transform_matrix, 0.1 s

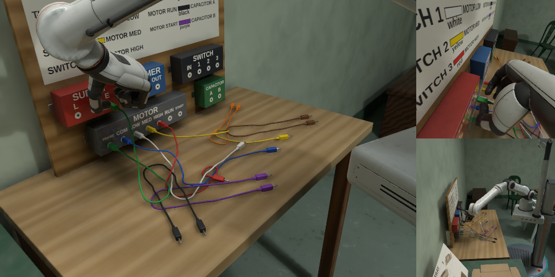R 627 502 165, 43 13 -90, 31 -95 1, 10, tips 24 44 155, 25 89 156, 9 62 105, -14 57 94, -30 56 84. Base. Camera -189 637 497, 79 -37 -48, -44 -90 -4
matrix: 0.850 0.309 0.426 0.627 0.280 -0.951 0.133 0.502 0.446 0.006 -0.895 0.165; gripper: 0.010; thumb: 0.024 0.044 0.155; index: 0.025 0.089 0.156; middle: 0.009 0.062 0.105; ring: -0.014 0.057 0.094; little: -0.030 0.056 0.084
base: 0.000 0.000 0.000

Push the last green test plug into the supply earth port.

matrix: 0.848 0.313 0.427 0.629 0.283 -0.950 0.133 0.503 0.447 0.008 -0.894 0.157; gripper: 0.009; thumb: 0.024 0.045 0.155; middle: 0.008 0.062 0.105; little: -0.030 0.055 0.085
